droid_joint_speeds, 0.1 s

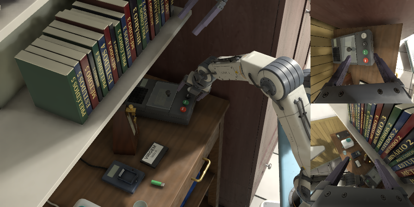R joints 14 -10 84 37 72 131, 672 -139 506, 63 44 -64, 57 -82 0, 80. L joints -43 29 98 5 24 116, 687 -207 135, 34 -37 -87, -90 13 -41, 70. Torso joints 718. Camera 545 859 1257, 17 -66 -74, -98 -17 -8

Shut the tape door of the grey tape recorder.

[0.00, 0.00, 0.00, 0.00, 0.00, 0.00, 0.00, 0.00, 0.00, 0.00, 0.00, 0.00, 0.00, 0.12, 0.000]
